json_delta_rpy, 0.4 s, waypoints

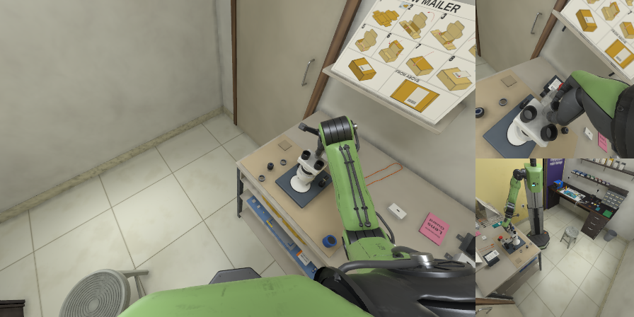R 514 -355 271, 0 -1 -100, 71 -70 1, 11, tips 15 29 124, 15 65 125, 6 45 63, -10 42 56. Base. Camera 122 -8 822, 57 -6 -82, -11 -99 0

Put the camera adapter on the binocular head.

{"arm": {"position": {"x": 0.4, "y": -0.7, "z": -1.8}, "rotation": {"roll": 0.0, "pitch": -0.1, "yaw": 0.2}, "grip": 0.00, "thumb": {"thumb_x": 1.0, "thumb_y": 11.6, "thumb_z": -3.0}, "index": {"index_x": 1.6, "index_y": -10.9, "index_z": -2.9}, "middle": {"middle_x": -0.1, "middle_y": -0.4, "middle_z": 0.3}, "ring": {"ring_x": 0.0, "ring_y": 0.0, "ring_z": -0.1}}}
